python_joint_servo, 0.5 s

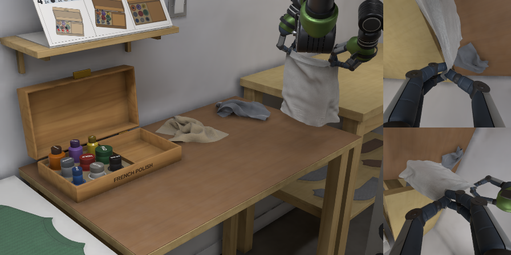R joints -42 -41 141 -29 -104 22, 312 -203 1101, 80 -14 -59, 57 48 67, 0, tips 0 -3 141, 12 4 144, -12 5 144. L joints -50 26 83 -32 -105 -61, 504 -201 1102, 24 -34 -91, 33 91 -25, 0, tips 0 3 140, 12 -5 144, -12 -7 144. Torso joints 826. Base. Camera -589 1169 1527, 71 -59 -39, -64 -77 1
right.servo_j([-0.740, -0.719, 2.452, -0.510, -1.811, 0.379])
right.gripper.move(0.000)
right.move_thumb(0.000, -0.003, 0.141)
right.move_index(0.012, 0.004, 0.144)
right.move_middle(-0.012, 0.005, 0.144)
left.servo_j([-0.869, 0.454, 1.449, -0.560, -1.840, -1.057])
left.gripper.move(0.000)
left.move_thumb(0.000, 0.003, 0.140)
left.move_index(0.012, -0.005, 0.144)
left.move_middle(-0.012, -0.007, 0.144)
torso.move(0.826)
base.move(0.000, 0.000, 0.000)

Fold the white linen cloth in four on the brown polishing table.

right.servo_j([-0.825, -0.720, 2.425, -0.455, -1.824, 0.517])
right.move_thumb(0.000, 0.015, 0.129)
right.move_index(0.012, -0.011, 0.135)
right.move_middle(-0.012, -0.012, 0.135)
left.servo_j([-0.842, 0.501, 1.338, -0.575, -1.837, -1.095])
left.move_thumb(0.000, -0.013, 0.130)
left.move_index(0.012, 0.009, 0.136)
left.move_middle(-0.012, 0.010, 0.136)
